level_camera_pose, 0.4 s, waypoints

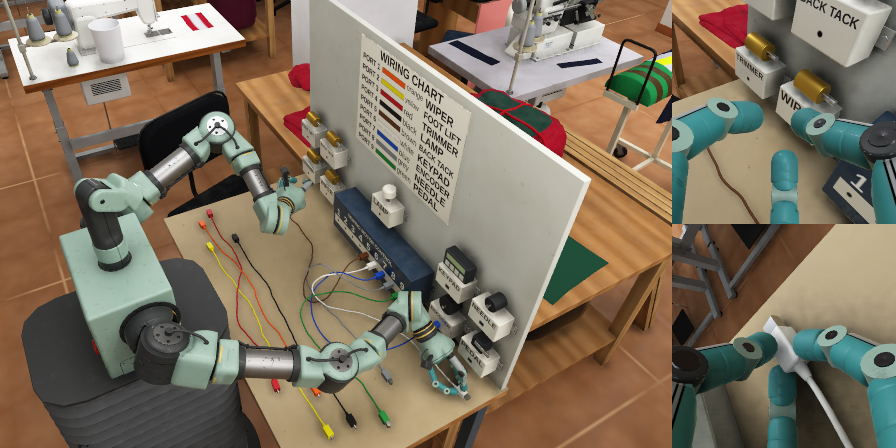R 339 1265 783, 54 63 -55, -44 77 45, 13, tips 0 -14 146, 14 7 146, -13 7 146. L -81 1064 1332, 25 25 94, 79 -62 -4, 24, tips 0 14 146, 20 -12 146, -20 -11 146. Base. Camera 1287, 2 68 74, 100 -2 0
R585816446554563445456577545013t500500500i500500500m500500500 L480766583525525594579438496024t500500500i500500500m500500500 B500500500

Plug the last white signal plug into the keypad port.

R585816446554563445456577545000t500501500i478490486m522490486 Li500500499m501500499
